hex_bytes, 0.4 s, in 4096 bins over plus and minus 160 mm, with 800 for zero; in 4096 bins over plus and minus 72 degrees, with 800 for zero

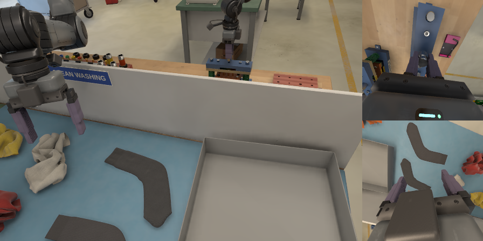R -300 341 376, 4 97 -24, -99 0 -16, 94. L 172 546 1049, 0 100 0, 34 0 94, 24. Base. Camera 727, -6 66 75, 100 9 0

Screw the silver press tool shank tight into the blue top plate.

800800800800800800000802800860800800800FFF800800800
